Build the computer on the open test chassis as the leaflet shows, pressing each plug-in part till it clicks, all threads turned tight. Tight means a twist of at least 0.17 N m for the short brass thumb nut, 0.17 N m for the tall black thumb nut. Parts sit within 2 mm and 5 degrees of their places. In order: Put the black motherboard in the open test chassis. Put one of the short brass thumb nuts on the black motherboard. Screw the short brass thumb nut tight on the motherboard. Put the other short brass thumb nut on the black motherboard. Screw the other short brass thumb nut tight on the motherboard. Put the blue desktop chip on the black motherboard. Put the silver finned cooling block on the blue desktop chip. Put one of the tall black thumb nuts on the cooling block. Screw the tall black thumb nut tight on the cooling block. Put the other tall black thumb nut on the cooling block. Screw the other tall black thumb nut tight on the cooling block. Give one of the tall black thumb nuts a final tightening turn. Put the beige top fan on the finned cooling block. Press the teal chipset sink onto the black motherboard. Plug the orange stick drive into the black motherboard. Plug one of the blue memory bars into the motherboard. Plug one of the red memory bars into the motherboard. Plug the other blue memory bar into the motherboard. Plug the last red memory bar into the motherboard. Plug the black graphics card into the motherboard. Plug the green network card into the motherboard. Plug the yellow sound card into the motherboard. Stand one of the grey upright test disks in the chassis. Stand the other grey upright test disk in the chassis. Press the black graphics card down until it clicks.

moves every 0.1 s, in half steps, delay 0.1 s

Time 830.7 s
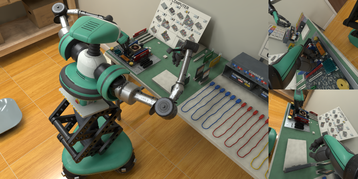C547 R555730520498600497481503598006t515537625i524557626m506557626r490540566l478539559e532722433 L479758589524596516436503577001t516461624i524445626m506445625r490457556l478459551e374707625

L499502498492500501500
L500502500493500505500
L500502500492500507500
L503502501491500510500
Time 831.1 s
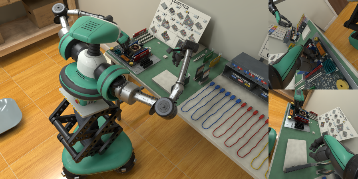C547 R555730520498600497481503598006t515537625i524557626m506557626r490540566l478539559e532722433 L479758589522597511436505577001t515461624i524445626m506445625r490457556l478459551e375707625

L503502501492500512500
L503500501492500512500
L503502501493500509500
L503502503492500507500
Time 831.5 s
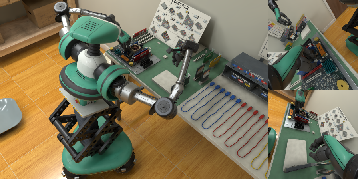C547 R555730520498600497481503598006t515537625i524557626m506557626r490540566l478539559e532722433 L479758589514599505435505576001t515461624i524445626m506445625r490457556l478459551e378705626

L503502501
L500502500500500500500
L500504500503500497500
hold
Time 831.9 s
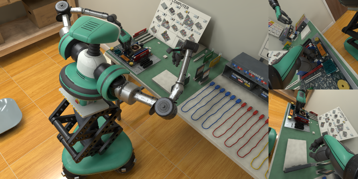C547 R555730520499600497481503598006t515537625i524557626m506557626r490540566l478539559e532722433 L480759590513599504436506576001t515461624i524446625m506445625r490457556l478459551e379705626

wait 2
L500502500t501489496i498507497m500504498
Lt500496499i499502499m500501499
L500498500t500501500i500499500m500499500
L500496500t500501500i500499500m500499500
